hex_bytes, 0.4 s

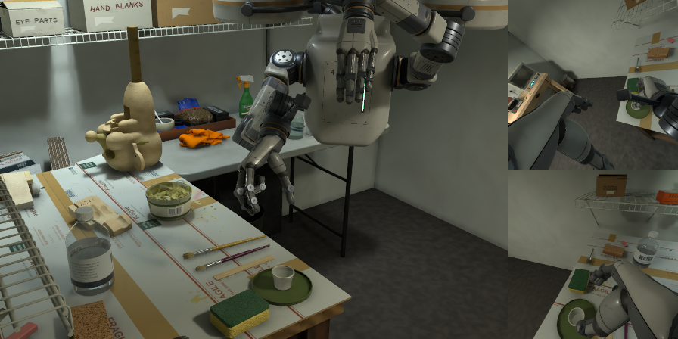R 36 444 913, 30 81 -50, -85 -1 -53, 71, tips 15 4 125, 24 89 125, 6 90 126, -10 40 66, -22 39 59. L 181 239 1004, 0 100 0, 20 0 98, 96, tips 15 12 123, 21 -106 124, 4 -106 125, -13 -107 122, -28 -104 102. Camera 615, 0 38 93, 100 0 0

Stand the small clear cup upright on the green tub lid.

done
